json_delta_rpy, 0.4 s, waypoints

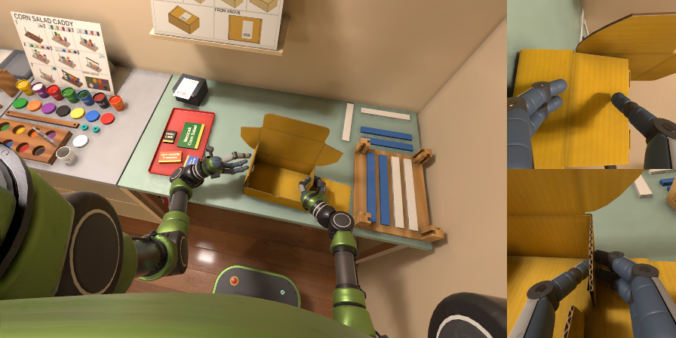R 529 -116 36, 88 9 -46, 9 -100 -4, 0, tips 0 -5 145, 12 10 147, -12 8 145. L 512 134 125, 48 -87 -13, -4 -17 98, 56, tips 0 33 145, 12 -37 147, -12 -43 147. Base. Camera 93 15 891, 45 10 -89, 21 -98 0

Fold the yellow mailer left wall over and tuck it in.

{"right": {"position": {"x": -1.4, "y": 2.5, "z": -8.6}, "rotation": {"roll": 1.8, "pitch": -2.4, "yaw": -1.0}, "thumb": {"thumb_x": 0.0, "thumb_y": 24.1, "thumb_z": -14.4}, "index": {"index_x": 0.0, "index_y": -19.5, "index_z": -9.6}, "middle": {"middle_x": 0.0, "middle_y": -18.1, "middle_z": -7.9}}, "left": {"position": {"x": 0.4, "y": -2.0, "z": -10.0}, "rotation": {"roll": 3.2, "pitch": -0.1, "yaw": -0.4}, "grip": 0.49, "thumb": {"thumb_x": 0.0, "thumb_y": 7.6, "thumb_z": 0.7}, "index": {"index_x": 0.0, "index_y": -2.1, "index_z": 0.4}, "middle": {"middle_x": 0.0, "middle_y": 3.1, "middle_z": -0.1}}, "base": {"forward": 0.2, "left": 0.4, "turn_left": 0.0}}
